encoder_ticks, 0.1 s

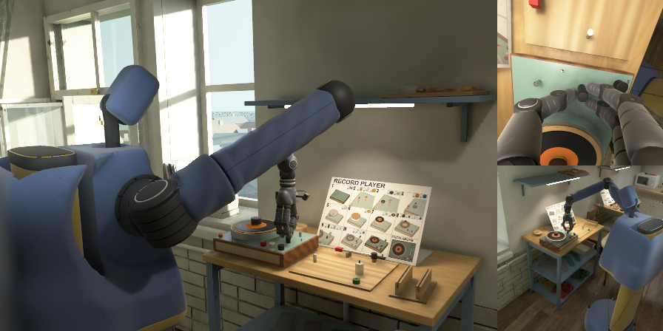R joints 118 12 -116 99 -67 25 -25, 739 53 105, -3 -2 -100, -94 -34 3, 18, tips 0 -21 176, 15 20 178, -15 19 178. Torso joints 604. Base. Camera -401 -1168 623, 61 78 -15, 78 -62 -3
3387,2179,724,3172,1282,2330,1768,18,0,-21,176,15,20,178,-15,19,178,604,0,0,2048

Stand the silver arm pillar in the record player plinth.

3400,2183,731,3171,1272,2344,1763,18,0,-21,176,15,20,178,-15,20,178,604,0,0,2048
